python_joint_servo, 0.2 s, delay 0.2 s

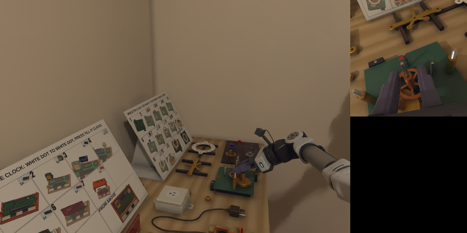R joints -70 76 111 132 -12 -66 101, 745 -4 868, 82 -2 -58, -3 -100 0, 25. Torso joints 665. Base. Camera 570 791 1305, 45 -84 -29, -88 -47 -2
arm.servo_j([-1.227, 1.321, 1.937, 2.310, -0.204, -1.153, 1.763])
arm.gripper.move(0.025)
torso.move(0.665)
base.move(0.000, 0.000, 0.000)

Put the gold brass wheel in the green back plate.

arm.servo_j([-1.205, 1.406, 1.809, 2.368, -0.359, -1.212, 1.776])
